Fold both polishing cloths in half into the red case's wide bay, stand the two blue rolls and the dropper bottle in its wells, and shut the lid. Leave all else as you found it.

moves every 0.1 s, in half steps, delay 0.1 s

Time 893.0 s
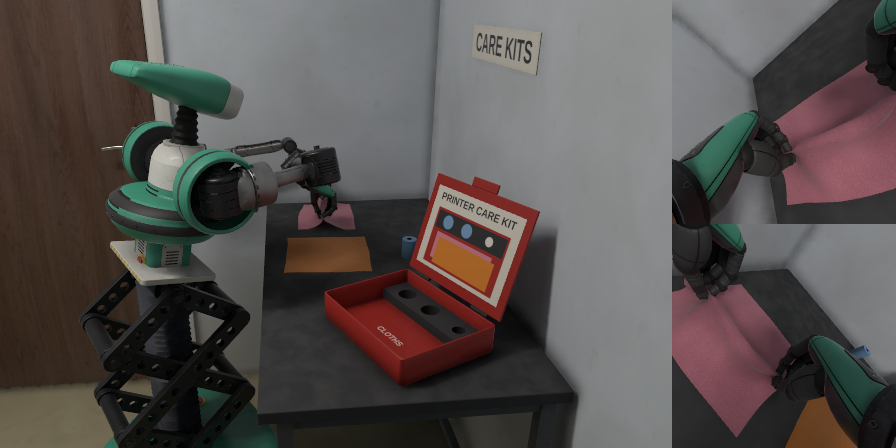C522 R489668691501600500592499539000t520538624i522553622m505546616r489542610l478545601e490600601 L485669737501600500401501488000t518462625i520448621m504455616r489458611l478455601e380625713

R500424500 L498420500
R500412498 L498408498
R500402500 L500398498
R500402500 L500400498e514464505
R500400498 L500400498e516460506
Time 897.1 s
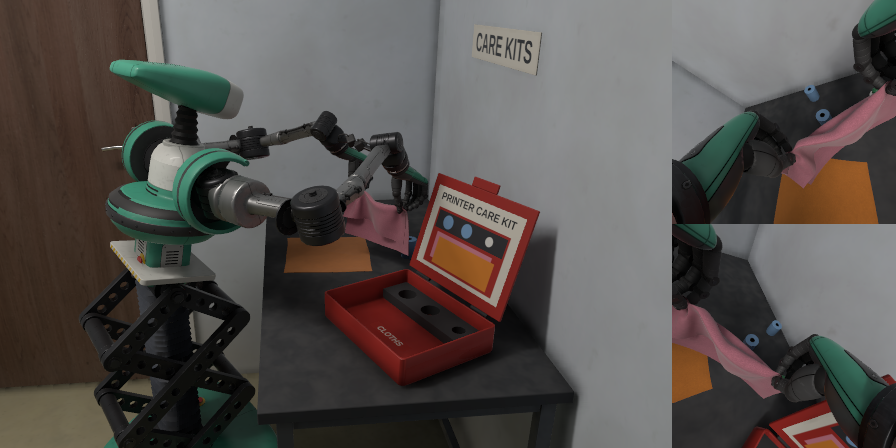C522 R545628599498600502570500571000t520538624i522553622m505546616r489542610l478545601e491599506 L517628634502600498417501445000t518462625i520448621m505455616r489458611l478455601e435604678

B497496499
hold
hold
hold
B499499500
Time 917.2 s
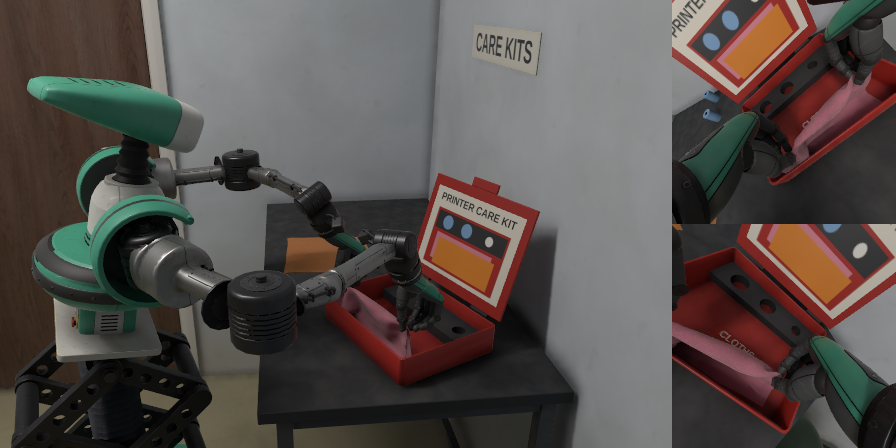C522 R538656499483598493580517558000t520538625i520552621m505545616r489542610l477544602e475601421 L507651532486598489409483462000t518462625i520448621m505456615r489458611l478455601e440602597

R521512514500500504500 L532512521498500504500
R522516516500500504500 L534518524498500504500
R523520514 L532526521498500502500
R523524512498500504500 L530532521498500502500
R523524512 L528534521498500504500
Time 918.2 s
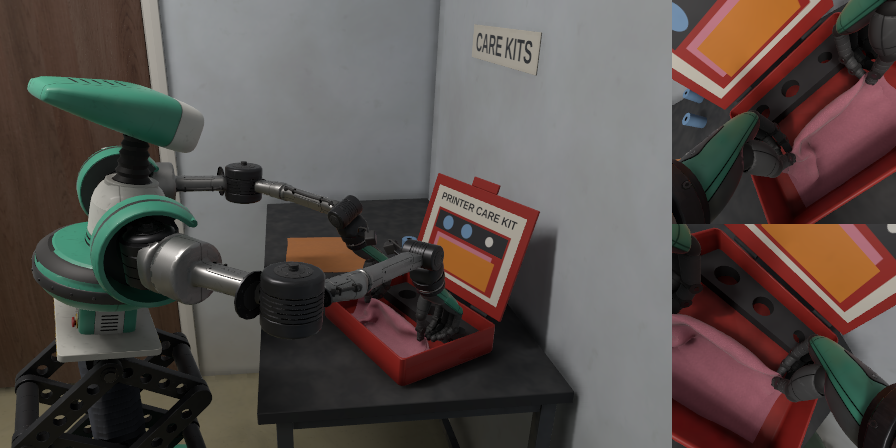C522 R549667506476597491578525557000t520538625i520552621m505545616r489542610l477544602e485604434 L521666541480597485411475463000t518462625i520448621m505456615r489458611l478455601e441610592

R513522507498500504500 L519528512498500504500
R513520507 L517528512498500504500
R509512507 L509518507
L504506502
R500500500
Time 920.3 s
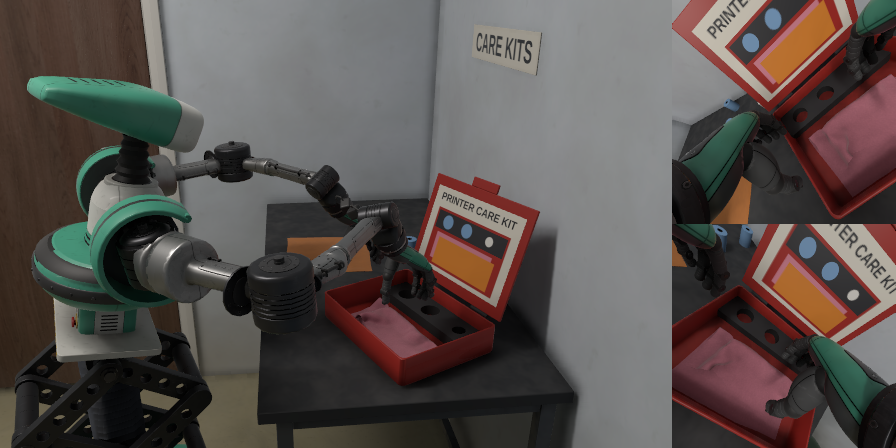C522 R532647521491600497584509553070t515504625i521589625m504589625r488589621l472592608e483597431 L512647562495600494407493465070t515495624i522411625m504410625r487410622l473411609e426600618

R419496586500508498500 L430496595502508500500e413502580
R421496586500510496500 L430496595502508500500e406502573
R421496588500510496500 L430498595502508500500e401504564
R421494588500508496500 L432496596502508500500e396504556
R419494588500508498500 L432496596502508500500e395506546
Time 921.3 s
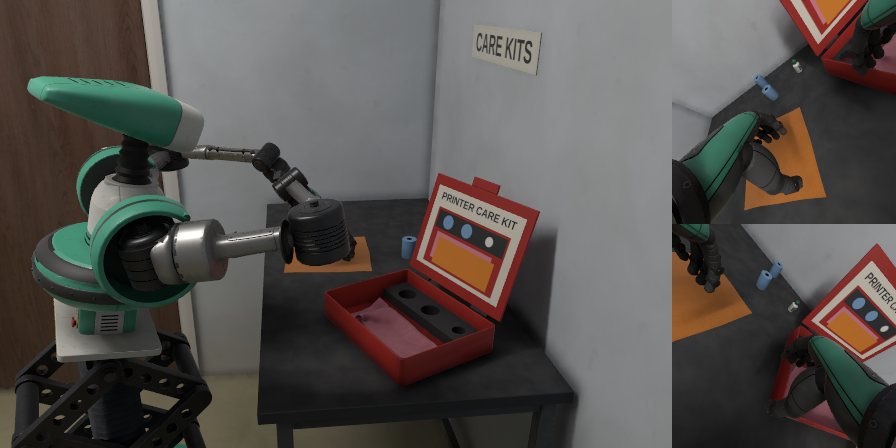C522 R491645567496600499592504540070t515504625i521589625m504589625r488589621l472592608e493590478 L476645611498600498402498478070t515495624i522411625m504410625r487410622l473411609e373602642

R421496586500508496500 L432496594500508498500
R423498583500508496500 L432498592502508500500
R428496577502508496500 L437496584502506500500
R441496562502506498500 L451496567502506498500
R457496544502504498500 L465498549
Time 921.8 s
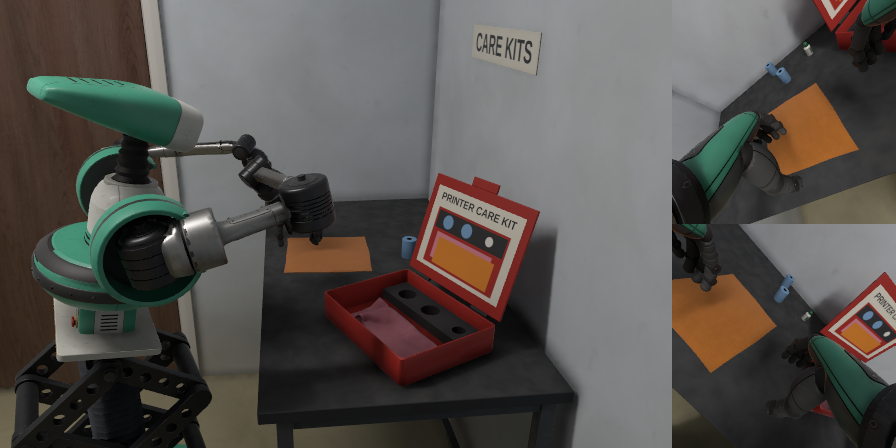C522 R471644588499600499594501533070t515504625i521589625m504589625r488589621l472592608e484589505 L460644635500600500401500485070t515495624i522411625m504410625r487410622l473411609e350602639

R480498522 L481498524
hold
hold
hold
L500500500
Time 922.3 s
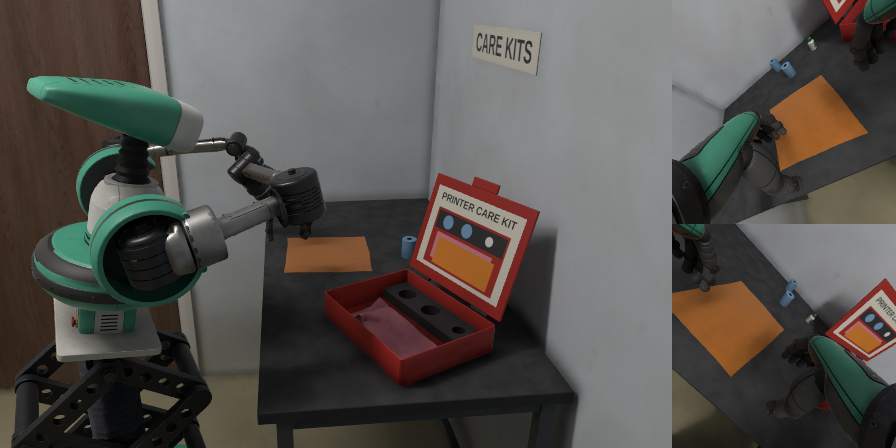C522 R467644592500600500595500532070t515504625i521589625m504589625r488589621l472592608e482589508 L456644639500600500401500486070t515495624i522411625m504410625r487410622l473411609e348602638

hold
B502503497
B508512490
R500500502 B517524480
B526535471
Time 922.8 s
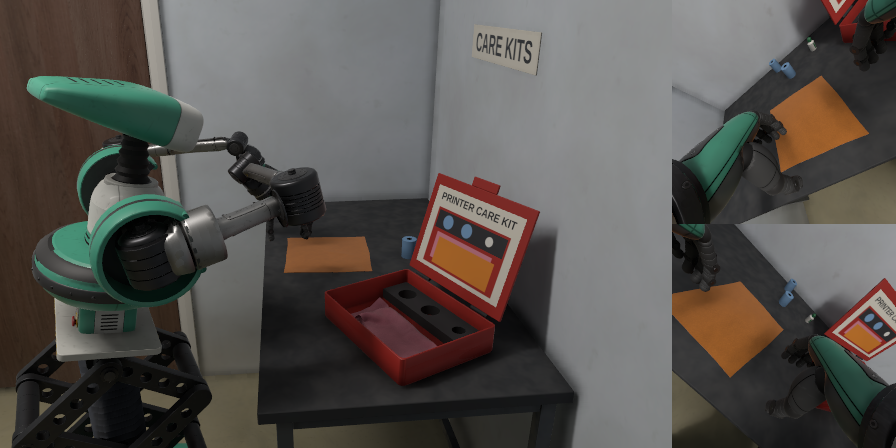C522 R469643593500600501595500530070t515504625i521589625m504589625r488589621l472592608e483589511 L459643640501600501401501488070t515495624i522411625m504410625r487410622l473411609e352602645

B533542464
B536546461
B535546460
B532542464
B526534471
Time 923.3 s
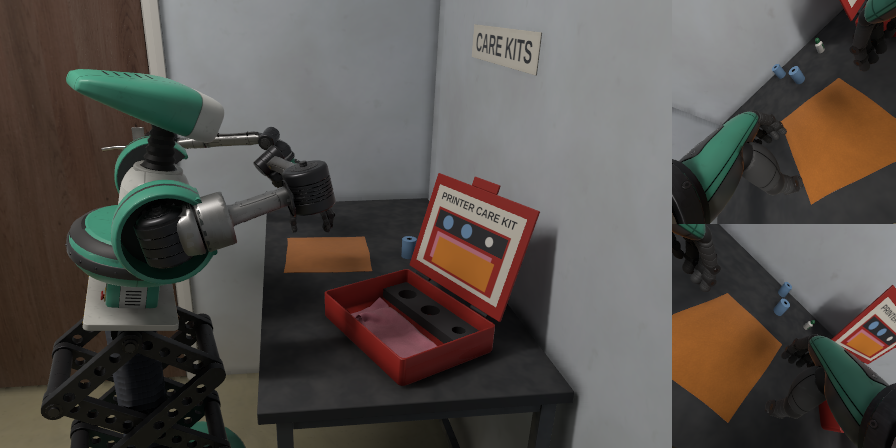C522 R486644610500600500599500517070t515504625i521589625m504589625r488589621l472592608e488589525 L482645657500600500400500501070t515495624i522411625m504410625r487410622l473411609e377602675

B517523480
hold
R497494492500500500500
R495494491
hold
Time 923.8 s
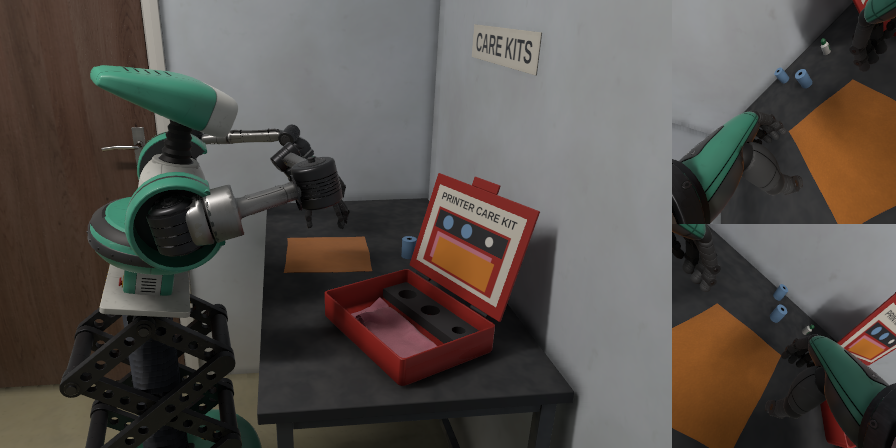C522 R492644614499600500599501512070t515504625i521589625m504589625r488589621l472592608e490589528 L490644661500600500400500505070t515495624i522411625m504410625r487410622l473411609e384602682

hold
L502502504
hold
hold
hold
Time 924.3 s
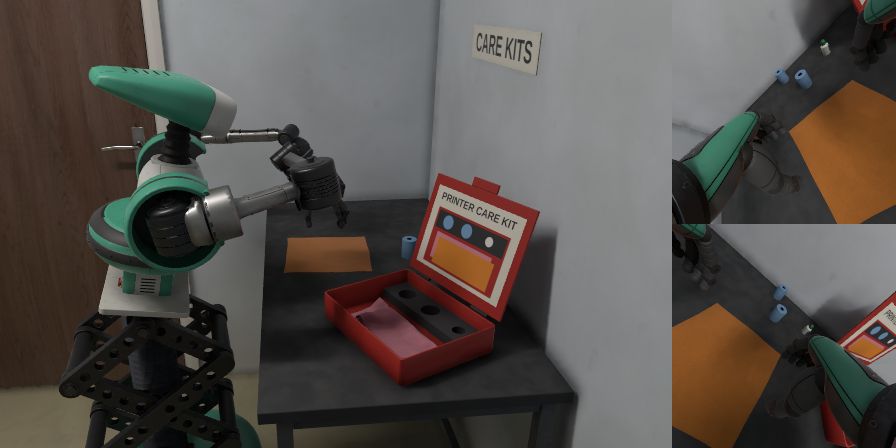C522 R492644614499600499599501513070t515504625i521589625m504589625r488589621l472592608e490589528 L490644662500600500400500505070t515495624i522411625m504410625r487410622l473411609e384602682

hold
hold
R508518501 L508518501
R516536502 L516536502
R516554502 L518554502
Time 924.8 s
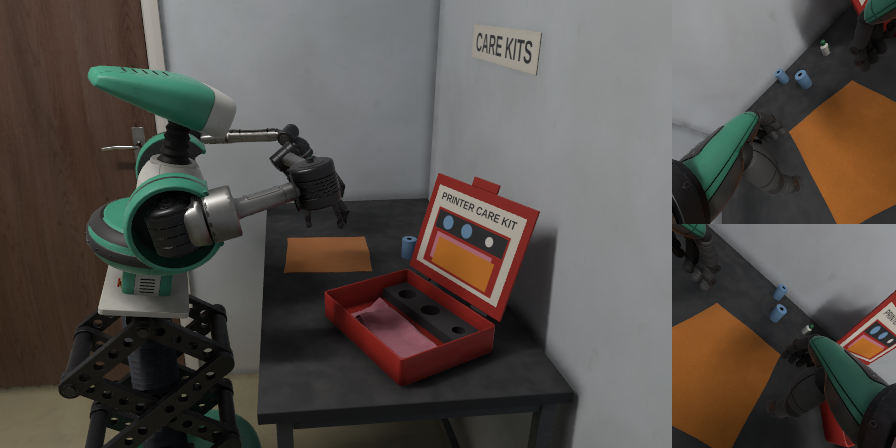C522 R493646614500600499599501513070t515504625i521589625m504589625r488589621l472592608e490591528 L491646662500600500400500505070t515495624i522411625m504410625r487410622l473411609e385603682

R512560501 L514560503500502500500
R506562501 L508562503
R502560500 L502562500500500500500
R500562498 L500560500
R500560500 L500560500
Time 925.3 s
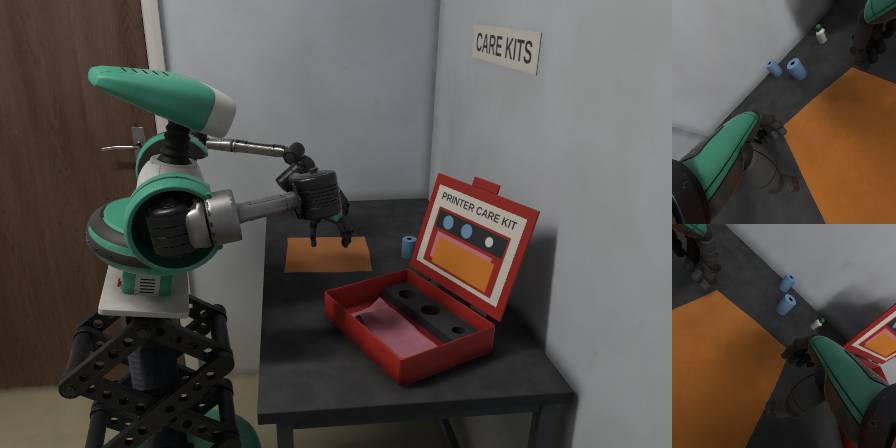C522 R495662614499600499599501513070t515504625i521589625m504589625r488589621l472592608e490598530 L493662662500600500400500506070t515495624i522411625m504410625r487410622l473411609e387605682

R500552500 L500552500
R500542500 L500542500
R500524498 L500524500
hold
hold
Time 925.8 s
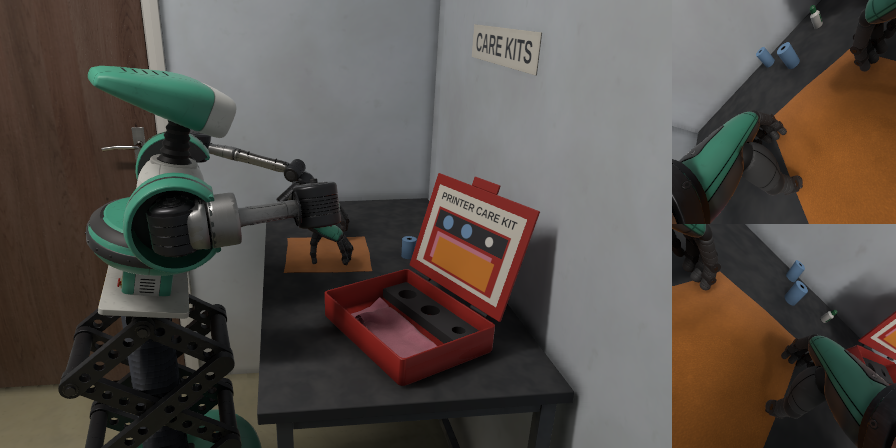C522 R495673614500600499599501512070t515504625i521589625m504589625r488589621l472592608e490602531 L494673662500600500400500506070t515495624i522411625m504410625r487410622l473411609e389606682

R498498500
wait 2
R498500502502502498500 L500506498
R495504506 L503516494
R493510505 L505524492500502500500
R498514504 L502522496
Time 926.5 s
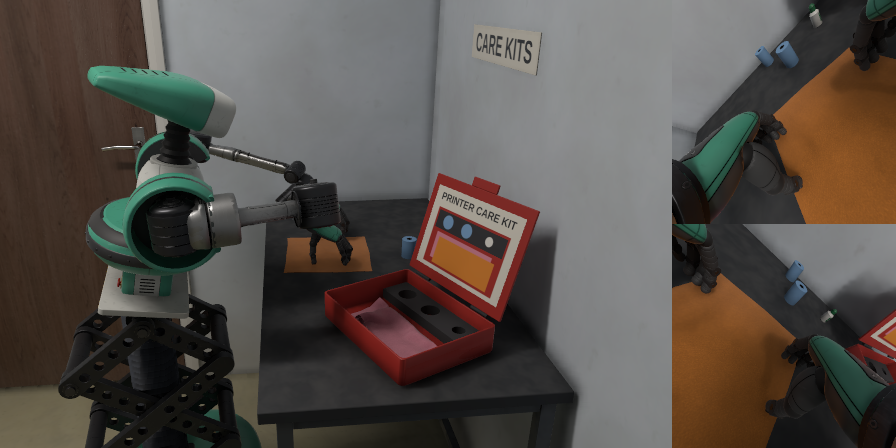C522 R494673615500600500599500512070t515504625i521589625m504589625r488589621l472592608e490603532 L494675662500600500400500506070t515495624i522411625m504410625r487410622l473411609e390607683

R500514500 L500518498
R500512500 L500512500
R500510500 L498512500
R502510500
R502510500 L498510500
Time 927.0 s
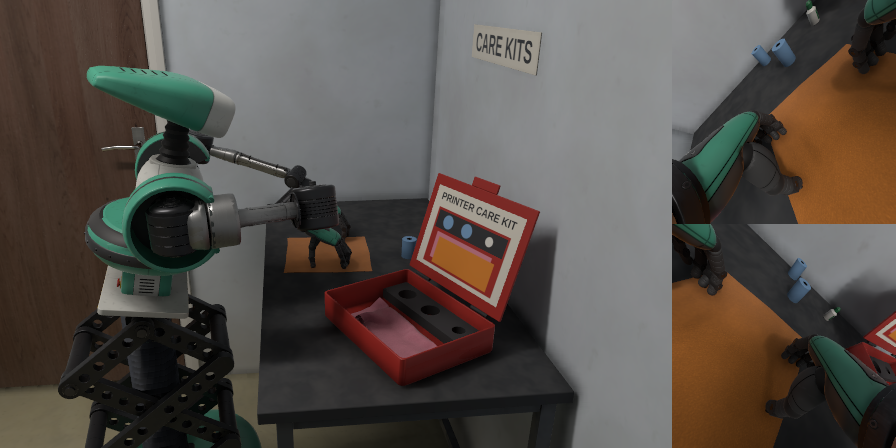C522 R494676615501600501599499512070t515504624i521589625m504589625r488589621l472592608e489604532 L494677661501600500400501507070t515496624i521411625m504411625r487410622l473411609e391608682

hold
Rt501501500m500501501 Lm500499501
L498508502i499500500
Lt501500501
Lt501500501m501499501
hold
Lt503484500i501512500m500510500r500512500l495497499
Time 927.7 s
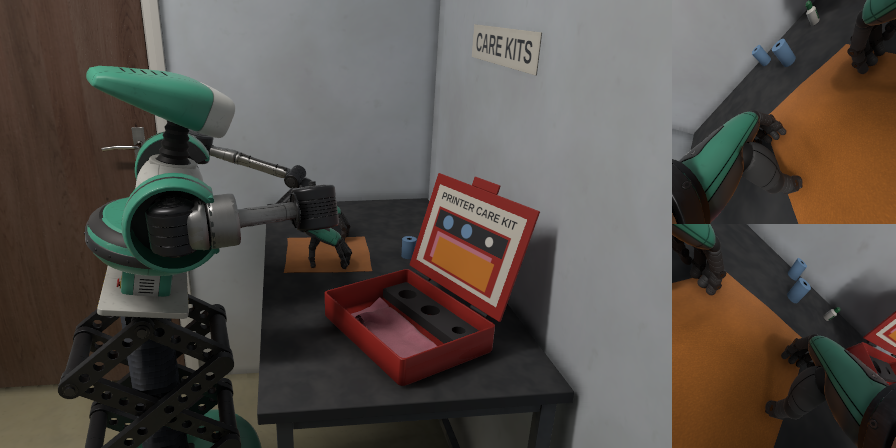C522 R494676615501600501599499512070t514503624i521589625m504589625r488589621l472592608e489604532 L494677661501600500400501507070t515495625i520411625m504411625r487410622l473411609e390608683

Rm500502501 Lt503477501i502506502m499506503r498510501l498511503
Rt502502500 Lt503473499i502514499m499513498r498513499l498513503
Lt504473498i501514499m500513498r499513498l499513502
Rm500502501 Lt504473496i500513498m500513498r500513497l500513501
L504512500t504473495i499513497m501512497r501512497l501513500
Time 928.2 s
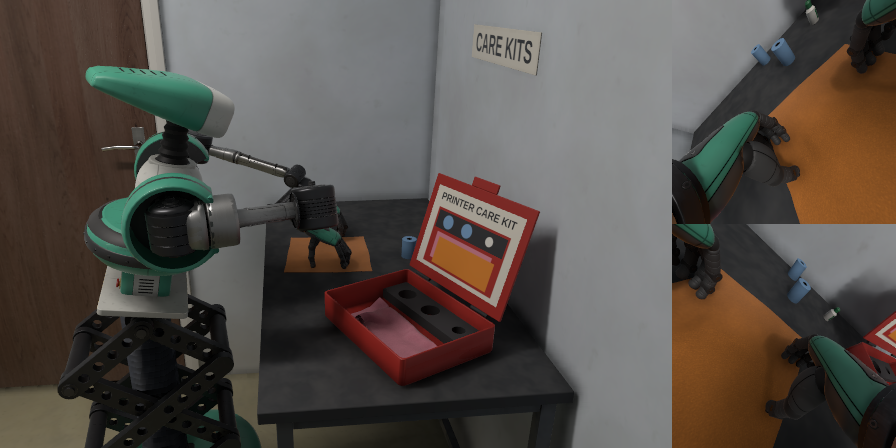C522 R494676615501600501599499512070t515504624i521589625m504590625r488589621l472592608e489604532 L493676661499600500400499507037t516479626i523431625m503425624r486431620l469428613e390607682

Rm500501501 Lt504473495i499512497m501512497r501512496l502511500
Lt504473493i499511497m500511497r502511496l501506499
Rt502501501 Lt504474491i499510497m500510497r502510497l501503499
Lt504476489i499509497m500509497r501509497l501502499
Rt502502501 Lt502484493i499510497m501509497r501508497l502504499
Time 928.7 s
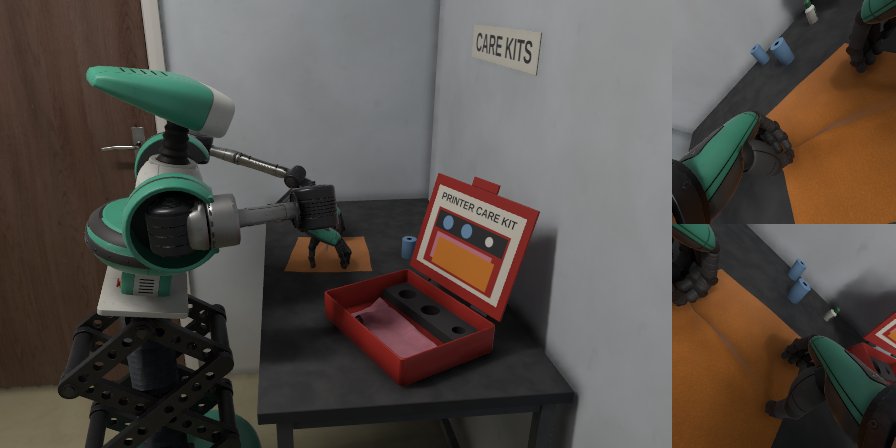C522 R494676615501600501599499512070t515504624i521589625m504589625r488589621l472592608e489604532 L494677661500600500400500507000t520453622i521442622m504443619r488448615l471440612e391608683

Lt502493497i499510496m501509497r501508497l502504499
Lt501498499i499511496m501509497r501507497l501503499
Rm501503501 Lm500509497l501502499
Lm500507497l501502499
Rt504513500i500488500m500490500r500489500l496501500 Lt501497499i500511495l501502499
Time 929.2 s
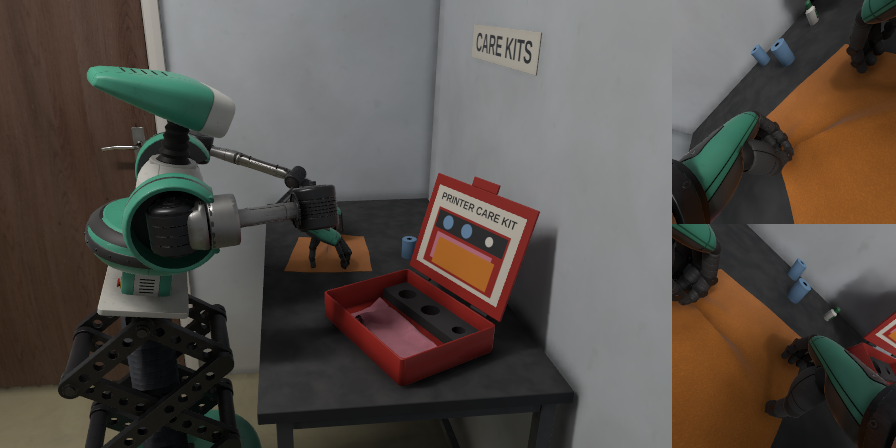C522 R494676615501600501599499512070t515504625i521589625m504589625r488589621l472592608e489604532 L494677661500600500400500507000t520453621i521443623m505456615r489458611l474445610e391608682

R500510500t504526500i502494502m499494503r497492502l497488503 Ll501502499
Rt504527499i502486499m499487498r497487499 Ll501502499
Rt504526499i501486499m500487498r499487498l498487503 Ll501502498
Rt504525497i500487498m500487498r501487498l499487501
Rt504526496i499487497m500488497r502488497l500487501 Ll501502498
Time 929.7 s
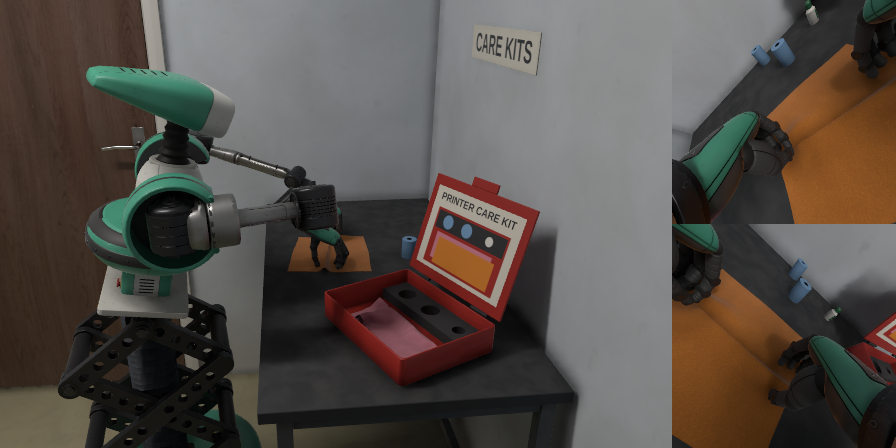C522 R493675615500600501599500512035t517521626i523569625m504575624r486570620l468575612e489604532 L494677661501600500400501507000t521453621i522444622m505457614r489458611l475448607e390608683

Rt504527495i499487497m500488497r502488496l502488500 Ll501503498
Rt505526494i499489497m501489497r501489496l504489499 Ll501503498
Rt505523494i499490497m501490498r501490497 Ll501503498
Ri499490496m501491497r501491497l502495499 Ll501502498
Rt502512496i499490497m500491497r501491497l501496499 Ll501502498
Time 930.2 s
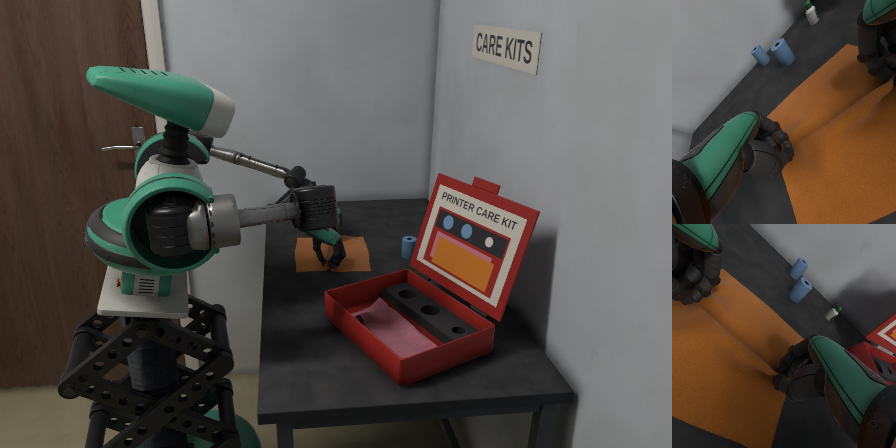C522 R493676615500600501599500512001t519540624i522555621m504557620r488552615l472559611e489604532 L494677661500600500400500507000t521454622i522444622m505457614r489458611l477453604e390608683

Rt502510496i499490496m500491496r501491497l501497499 Ll501502498
Ri499490495m500491496r501493497l501497499 Ll501502498
Ri499489495m501491496l501498499 Lt494515503i500495503m499483510r499483509l496484505
Rm501491496l501498499 L502500504500500500500t493525503i500489503m499477511r498476511l494479506
Rl501498499 L502494504t492534502i500483503m499475508r499474508l496480505
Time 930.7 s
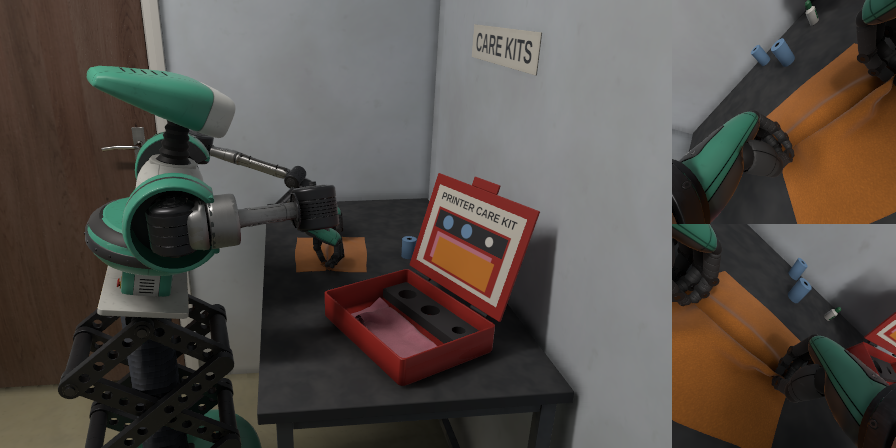C522 R494676615500600501599500512000t520538624i522553621m505550618r489543611l474554610e489604532 L494677661501600500400501507006t517463623i522441624m504443623r488443619l474441607e390608683

Ri498489495l501498499 L500490504t494537499i499476501m500480502r500479503l499483502
Rl501498498 L500488502t497529497i498480500m500486501r500486501l499484501
L502486500t501504499i499493499m500492500r500492500l500488500
Rl501498498 L502486500t503491501i500501500
Rl501497498 Lt503487502i501504500
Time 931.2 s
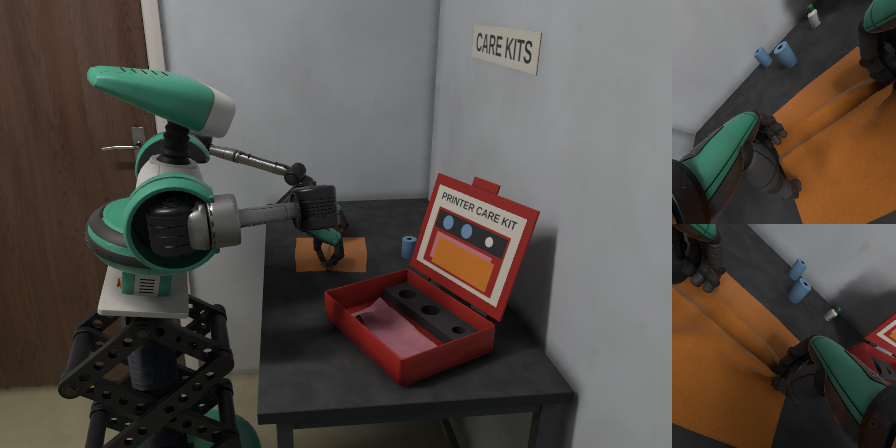C522 R494676615500600501599500512000t520537624i522552621m505549618r489542611l475551607e489604532 L494674662501600500400501507058t514493623i521418625m504421625r488421622l472418609e390607683

Rl501497498
Rl501497498 L500500500i500501500
Rl501498498
Rl501498498
Rl501498498
Rl501498497
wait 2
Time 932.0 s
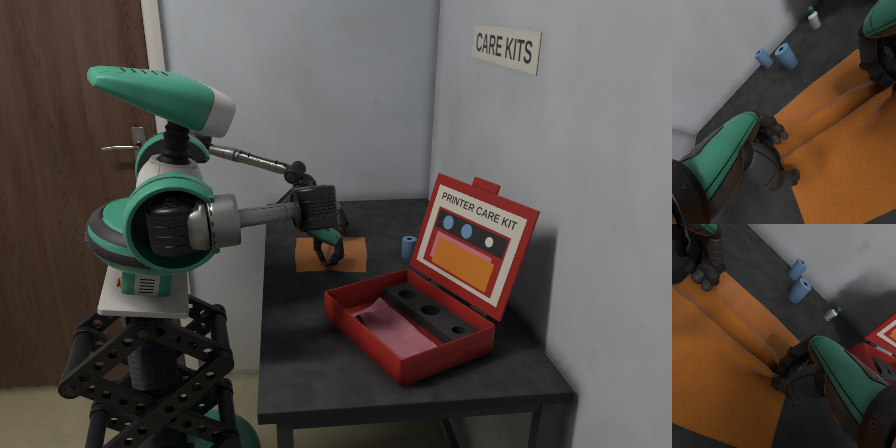C522 R494676615500600501599500512000t520537624i522552621m505549618r489542611l478545601e489604532 L494673662500600500400500507050t515486624i521421625m504421625r488420622l472418609e390607683

hold
hold
L502502502
L504502502
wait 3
L500504498
L498508498
L498512498
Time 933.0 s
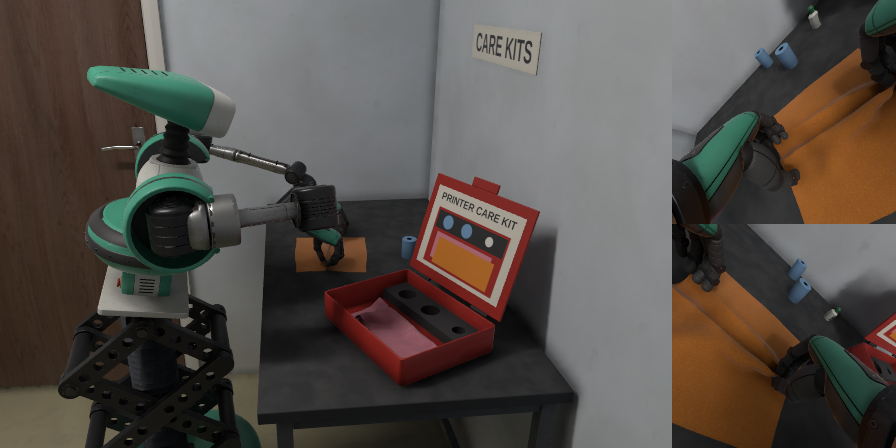C522 R494676615500600501599500512000t520537624i522552621m505549618r489542611l478545601e489604532 L494674661500600500400500507050t515486624i521421625m504421625r488420622l472418609e390607683

L500516500
L502516500
L502514500
L502512500
hold
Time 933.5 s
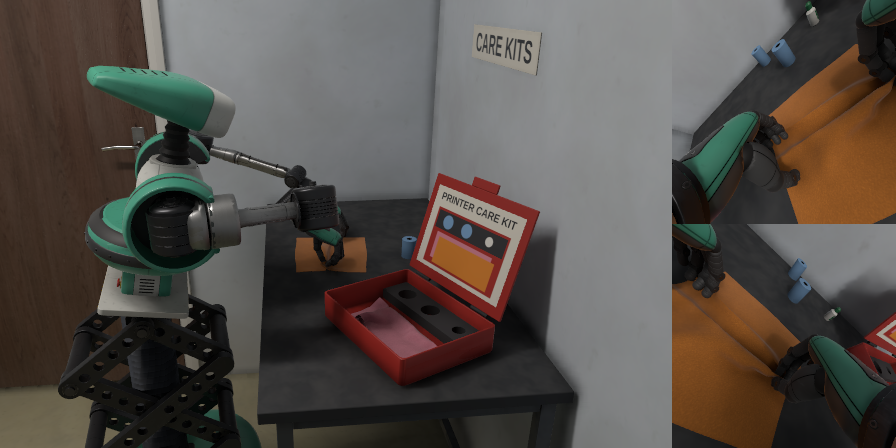C522 R494676615500600501599500512000t520537624i522552621m505549618r489542611l478545601e489604532 L494677661501600500400501507051t515487624i521421625m504421625r488420622l472418609e391608683

Ri498489494 L500510502
L500508502m500499500
hold
hold
Lt501498500m500499501
L500506502
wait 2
Lt501497500
L500508502m500498500
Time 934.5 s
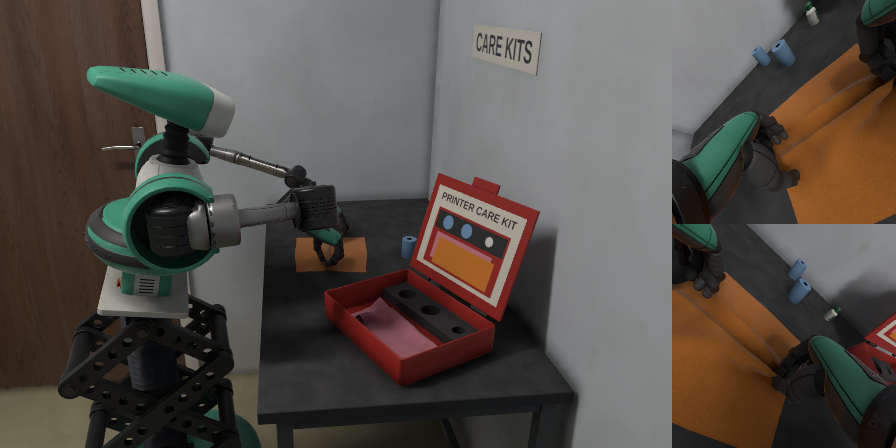C522 R494676615500600501599499512000t519537624i520552621m505548618r489542611l478545601e489604532 L494677661501600500400501507051t515486624i521420625m504421625r488420622l472418609e390608683

hold
hold
Lm500498501
hold
L500506502
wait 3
Lt501491500i500508500m500508500r500509500l500507500
Lt501485501i502506501m499506502r497506502l499512501
Lt502480499i501513497m500513496r498513497l499512500
Lt502479498i500513497m500513496r500513497l500512499
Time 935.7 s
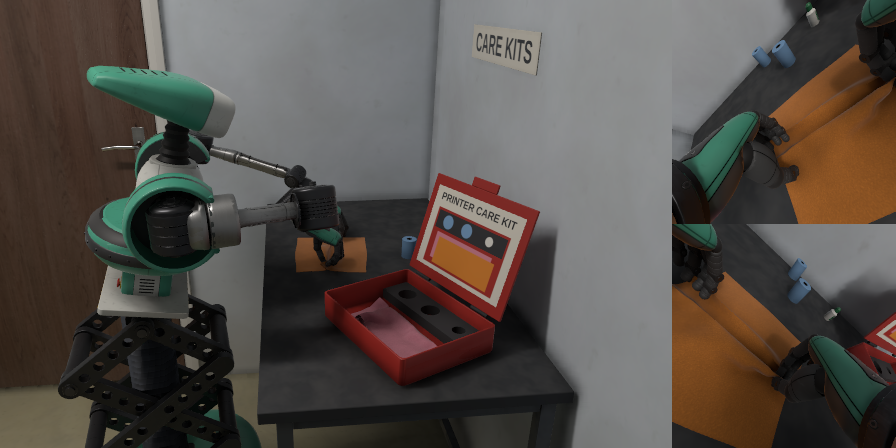C522 R494676615500600501599500512000t520537624i520552621m505548618r489542611l478545601e489604532 L494676661501600500400501507034t516476625i522429625m504426626r486429622l471429610e390608682

Lt503476496i499513497m500513496r501513496l501512499
Lt503477495i500510498m500510497r502512495l502511498
Lt503481495i499510497m501510496r502511495l503511497
Li499510497m501510496r502510496l504510496
Li499510497m501509497r501509497l504509496
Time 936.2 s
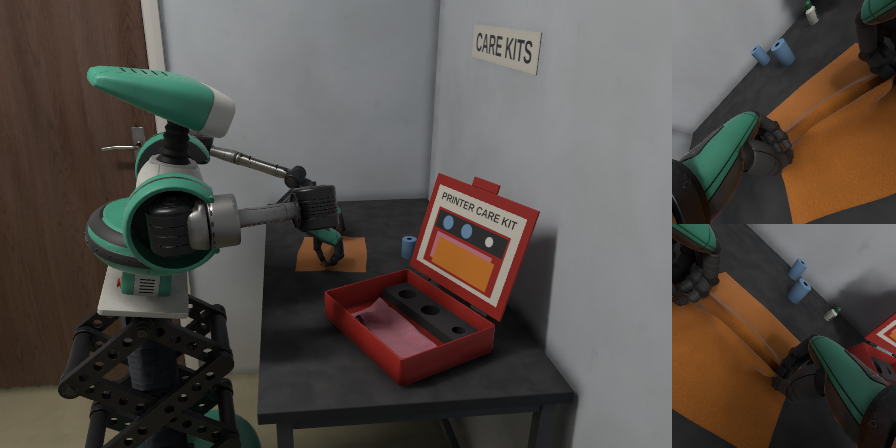C522 R494676615500600501599500512000t520537624i520552621m505548617r489542611l478545601e489604532 L494677661500600500400500507000t518457623i521444622m505445619r488449614l474447606e390608683

Li499510496m500509497r501509496l503507496
Li499511495m500509496l502505497
hold
Ll501501499
R500506498 L500502502
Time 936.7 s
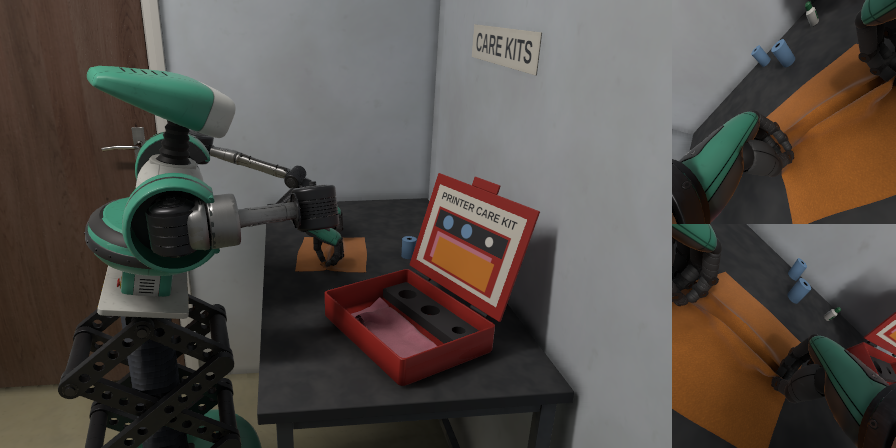C522 R494676615500600501599500512000t520537624i520552621m505548617r489542611l478545601e489604532 L494677661501600500400501507000t518457623i521445622m505457614r489458610l478455601e390608683

R500502498e500510500 L500494504
R500492498e503516494 L500486504
R500480498e503520492 L500476502i500510496
R500468498e503512494 L500466500i500510496
R498464500 L500462498
R498472500 L498470500t501492497i498510495
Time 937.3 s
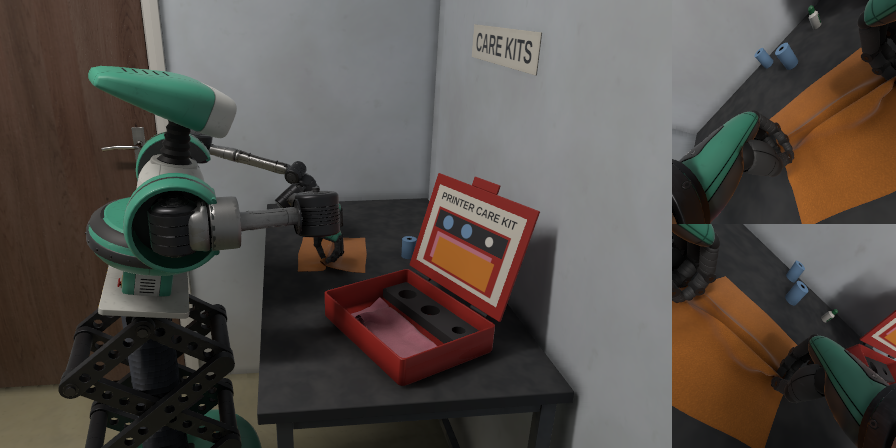C522 R494671615500600500599500511000t520537624i520552621m505546617r489542611l478545601e490606530 L494671662500600500400500507000t518458623i522449621m505457614r489458610l478455601e389607683

R500484500 L500484500
hold
hold
hold
hold
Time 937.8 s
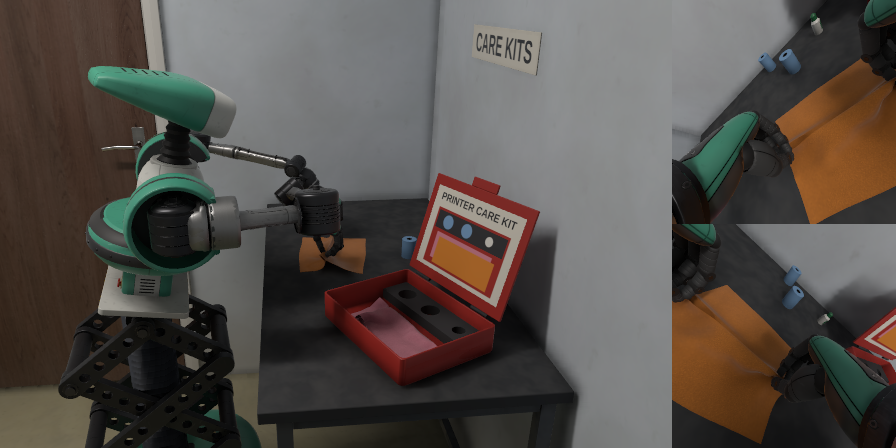C522 R494668615500600500599500512000t520537624i520552621m505546616r489542611l478545601e490605530 L494669662500600500400500507000t517459624i520450620m505457614r489458610l478455601e389606683

hold
Lt501495498i500505498m500496503r499495504l498497502
R500508500 L498504498t498513501i501485505m498482509r499484509l495479508
R500516500 L498510498t498518501i501481505m499476509r498475509l495479507
R498520500 L498514498t498521501i501477504m500475507r499475506l496476504
R498520498 L500514500500500498500t499518500i500482501m501484503r499478503l499485501
R500520498 L500514500i500489500m501488501r500487501l500488500
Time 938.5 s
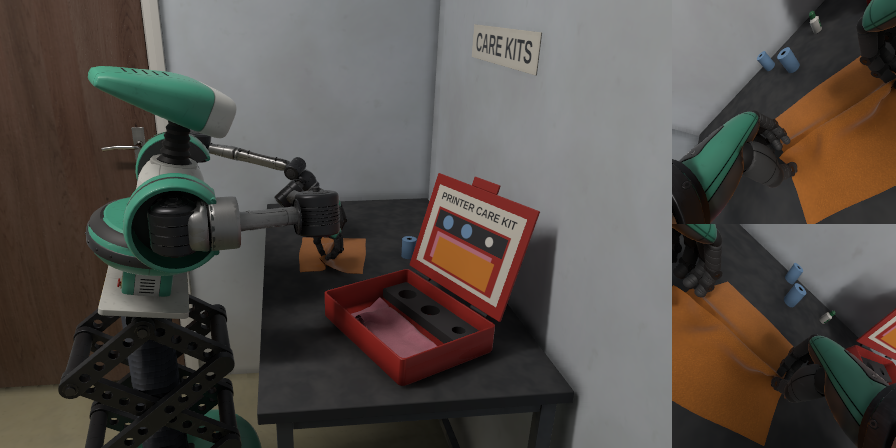C522 R494672615500600500599500512000t520537624i520552621m505546616r489542611l478545601e490607530 L494671661501600500400501507040t515481625i521425626m504427625r487427621l472426609e389607683

R500518500 L498512500t500505500i500496500r500493500l501492500
R500512502 L500508500m500496500
L500502500
hold
hold
hold
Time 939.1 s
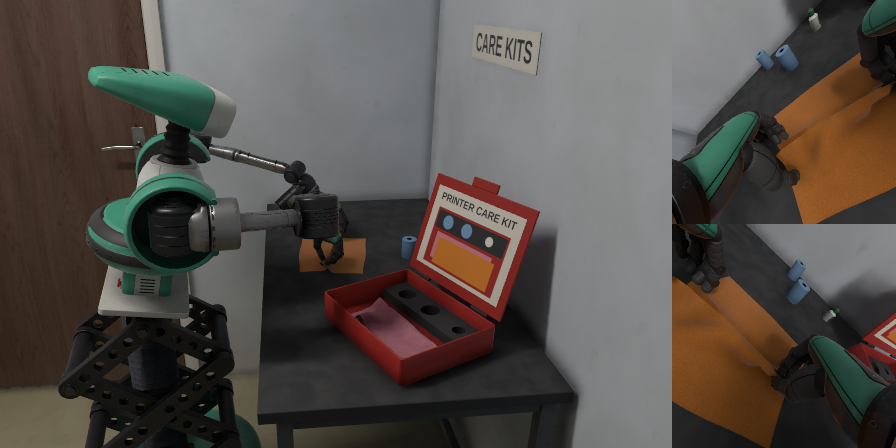C522 R494674615500600500599500512000t520537624i520552621m505546616r489542611l478545601e490608531 L494673661501600500400501507050t515486625i521421626m504421625r487420621l473418609e389607682

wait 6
L498498500
hold
hold
hold
L500504500
L500512498502500502500
L500518498
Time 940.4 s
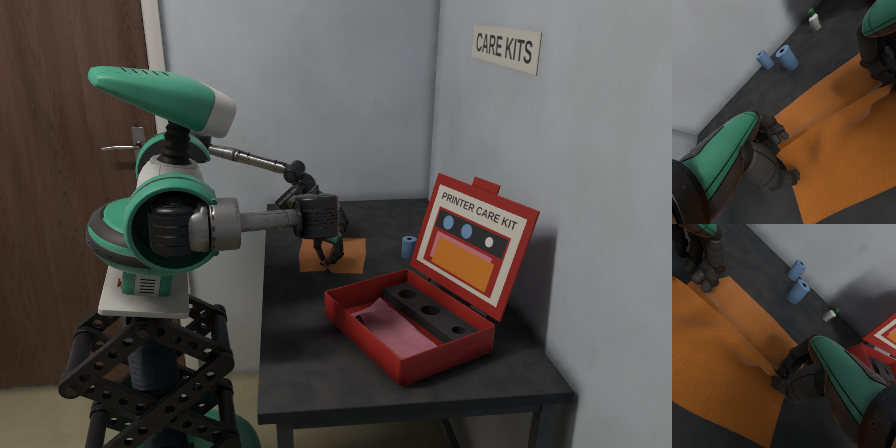C522 R494674615500600500599500512000t520537624i520552621m505546616r489542611l478545601e490608531 L494673661501600500400501507050t515486625i521421626m504421625r487420621l473418609e389607682

L500518500
L500516500
L500514500
L500510498
L500510500
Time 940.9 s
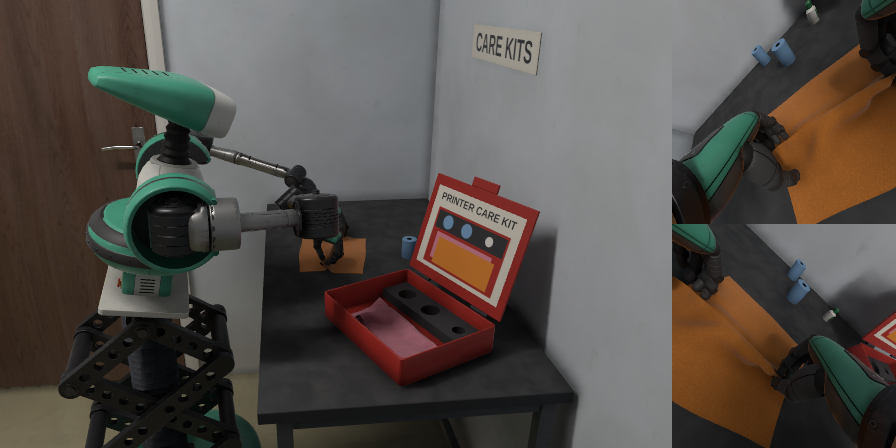C522 R494674615500600500599500512000t520537624i520552621m505546616r489542611l478545601e490608531 L494677661501600501400501507050t515486625i521421626m504421625r487420621l473418609e390608683

R500500500
L498508500i500499500
Lt501498500
Li499498500
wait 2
L500506500t503484500i501507501m500507501r500508501l499511501
Lt503480500i502510500m499510499r498512499l499512501
Lt503478499i501513498m500513497r499513497l499512500
